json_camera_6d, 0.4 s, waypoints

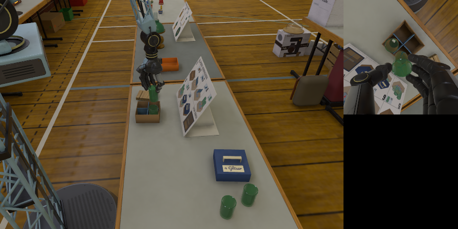R -101 -153 1339, 1 78 62, -69 -44 57, 48, tips 0 -34 176, 30 26 177, 0 38 178, -30 26 176. Base. Camera 893, -1 -79 -62
{"arm": {"position": [-0.101, -0.153, 1.339], "rotation": [-0.720, 0.436, -0.540, -0.694, -0.444, 0.567], "gripper": 0.048, "thumb": [0.000, -0.034, 0.176], "index": [0.030, 0.026, 0.177], "middle": [0.000, 0.038, 0.178], "ring": [-0.030, 0.026, 0.176]}, "base": [0.000, 0.000, 0.000]}

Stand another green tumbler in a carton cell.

{"arm": {"position": [-0.104, -0.155, 1.346], "rotation": [-0.714, 0.440, -0.545, -0.701, -0.439, 0.562], "gripper": 0.033, "thumb": [0.000, -0.024, 0.174], "index": [0.030, 0.025, 0.177], "middle": [0.000, 0.024, 0.176], "ring": [-0.030, 0.025, 0.176]}, "base": [0.000, 0.000, 0.000]}
